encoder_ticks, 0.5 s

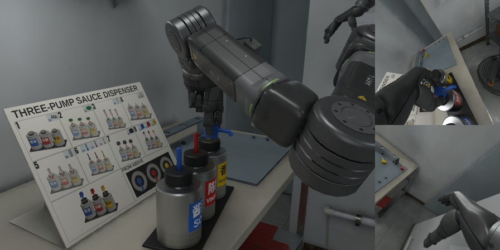R joints -55 145 54 47 138 -66 -31, 628 -316 370, 0 0 -100, 83 56 0, 96, tips 15 -12 123, 21 106 124, 4 106 125, -13 107 122, -28 104 102. L joints 116 133 -88 120 114 -91 -44, 155 488 218, -1 -1 -100, -80 60 0, 22, tips 15 -27 124, 24 -64 126, 6 -64 125, -10 -42 56, -22 -42 51. Torso joints 328. Base. Camera -483 796 421, 89 -36 -27, -37 -93 0
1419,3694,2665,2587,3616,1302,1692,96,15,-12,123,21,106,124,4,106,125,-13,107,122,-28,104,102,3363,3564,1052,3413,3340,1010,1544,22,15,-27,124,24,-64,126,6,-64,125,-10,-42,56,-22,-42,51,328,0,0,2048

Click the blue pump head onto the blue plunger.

1418,3694,2665,2588,3616,1303,1692,96,15,-12,123,21,106,124,4,106,125,-13,107,122,-28,104,102,3336,3561,1125,3214,3336,921,1443,8,17,-43,120,23,-56,122,6,-57,122,-10,-43,56,-22,-42,51,329,0,0,2048
